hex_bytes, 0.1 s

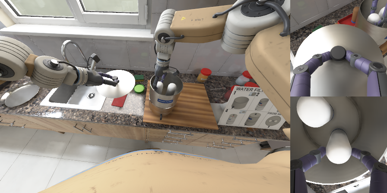R 84 428 392, 1 100 0, -61 0 -79, 44, tips 0 -30 146, 0 30 146. L -150 337 342, 47 67 57, 77 0 -64, 20, tips 0 18 145, 0 -18 145. Base. Head -7 54. Camera 708, 0 81 58, 100 0 0

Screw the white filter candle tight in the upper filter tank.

8097F97C981A7F35969F48007E080280081D8038007FB803800800800F5A800800800800800800800800800800800
